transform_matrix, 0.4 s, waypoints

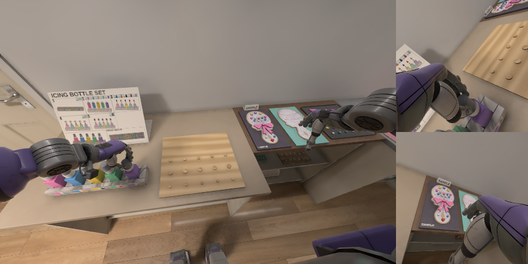R 331 -450 1062, 0 0 -100, 88 -48 0, 96, tips 15 -12 123, 21 106 124, 4 106 125, -13 107 122. L 378 229 966, 1 0 -100, -87 48 0, 17, tips 17 -28 124, 25 -60 125, 8 -61 125, -11 -43 56. Base. Camera 82 -12 1430, 66 -10 -75, -15 -99 0
right matrix: 0.482 0.876 -0.001 0.331 0.876 -0.482 0.003 -0.450 0.002 -0.003 -1.000 1.062; gripper: 0.096; thumb: 0.015 -0.012 0.123; index: 0.021 0.106 0.124; middle: 0.004 0.106 0.125; ring: -0.013 0.107 0.122
left matrix: -0.484 -0.875 0.006 0.378 -0.875 0.484 0.004 0.229 -0.006 -0.004 -1.000 0.966; gripper: 0.017; thumb: 0.017 -0.028 0.124; index: 0.025 -0.060 0.125; middle: 0.008 -0.061 0.125; ring: -0.011 -0.043 0.056
base: 0.000 0.000 0.000

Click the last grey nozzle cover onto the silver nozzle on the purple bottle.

right matrix: 0.482 0.876 -0.002 0.332 0.876 -0.482 0.003 -0.450 0.002 -0.004 -1.000 1.062
left matrix: -0.483 -0.875 -0.002 0.377 -0.875 0.483 0.005 0.230 -0.003 0.005 -1.000 0.969; gripper: 0.002; thumb: 0.020 -0.062 0.110; index: 0.021 -0.043 0.118; middle: 0.006 -0.045 0.117
